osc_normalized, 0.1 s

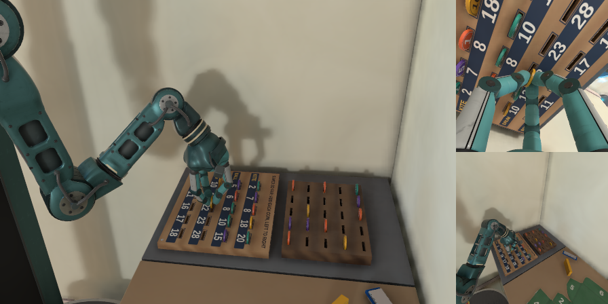R 331 244 45, 3 1 -100, -98 -18 -3, 0, tips 0 -11 153, 6 3 152, -6 4 152. Base. Camera 679 -511 628, -32 81 -49, 94 35 -4

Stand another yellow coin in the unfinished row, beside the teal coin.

[0.001, 0.001, -0.027, 0.000, 0.000, 0.000, 0.93, 0.000, 0.000, 0.000, 0.000, 0.000, 0.000, 0.000, 0.000, 0.000, 0.000, 0.000, 0.000]
